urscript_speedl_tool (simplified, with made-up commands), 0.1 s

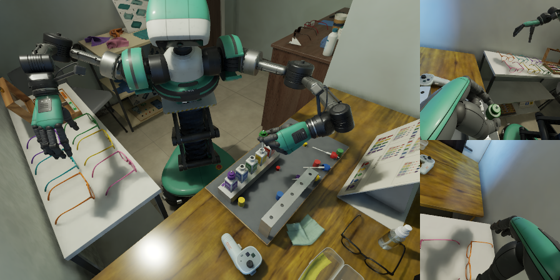R -443 429 457, 0 100 0, 22 0 -98, 96, tips 15 -12 123, 21 106 124, 4 106 125, -13 107 122, -28 104 102. L 149 488 500, -55 59 59, 72 -1 69, 13, tips 15 -26 124, 16 -62 125, 6 -45 63, -10 -42 56, -22 -41 51. Base. Camera 706, -4 70 71, 100 5 0

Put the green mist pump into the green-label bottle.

right: speedl(in_tool([0.000, 0.000, 0.000, 0.00, 0.00, 0.00]), a=5)
right: rq_move(0)
right: set_thumb([0.000, 0.000, 0.000])
right: set_index([0.000, 0.000, 0.000])
right: set_middle([0.000, 0.000, 0.000])
right: set_ring([0.000, 0.000, 0.000])
right: set_little([0.000, 0.000, 0.000])
left: speedl(in_tool([-0.021, -0.049, 0.043, 0.10, 0.24, -0.05]), a=5)
left: rq_move(255)
left: set_thumb([0.000, 0.000, 0.000])
left: set_index([0.000, 0.000, 0.000])
left: set_middle([0.000, 0.000, 0.000])
left: set_ring([0.000, 0.000, 0.000])
left: set_little([0.000, 0.000, 0.000])
set_base([0.000, 0.000, 0.00])
